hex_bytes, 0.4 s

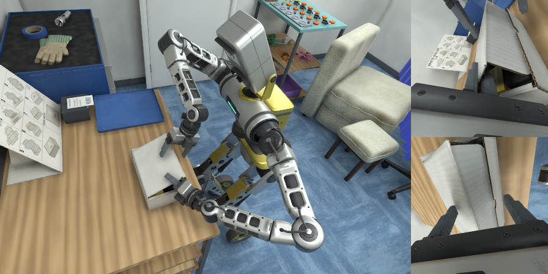R -46 784 623, -38 91 -18, 83 42 37, 91. L -53 787 513, -71 18 68, 35 93 12, 8. Base. Camera 902, 8 73 68, 99 -10 0

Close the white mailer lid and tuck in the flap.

7FF81A8318008008002B18058037F880480C807B54800800800
